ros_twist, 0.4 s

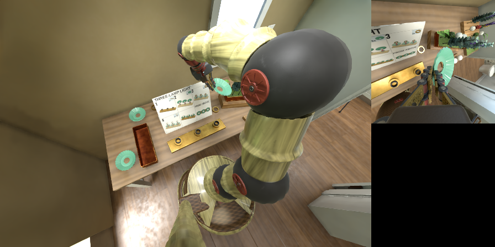R 524 -84 373, 2 -54 -84, 0 -84 54, 4. Base. Camera 39 179 894, 46 -10 -88, -21 -98 0

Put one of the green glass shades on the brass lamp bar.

twist: {linear: {x: -0.152, y: 0.020, z: -0.173}, angular: {x: -0.32, y: -0.01, z: 0.01}}
gripper: {position: 0.000}
cmd_vel: {linear: {x: 0.000, y: 0.000}, angular: {z: 0.000}}
